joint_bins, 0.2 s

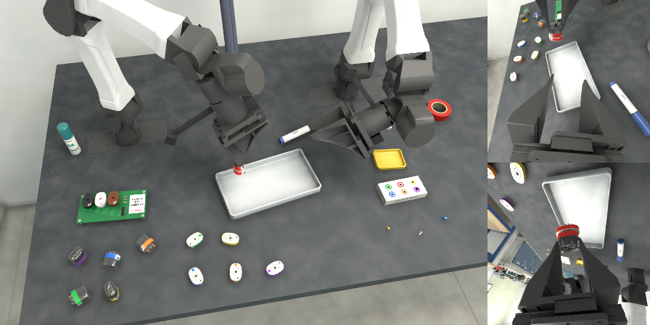R joints 50 -8 114 46 88 -46, 290 -68 127, 29 38 -88, -95 -4 -32, 30. L joints 7 -3 128 48 31 72, 282 104 153, -4 -86 -51, -88 27 -39, 44. Camera 788 -183 820, -56 15 -81, 26 97 -1

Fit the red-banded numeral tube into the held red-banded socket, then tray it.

119 147 112 133 118 148 67 128 128 128 128 127 127 150
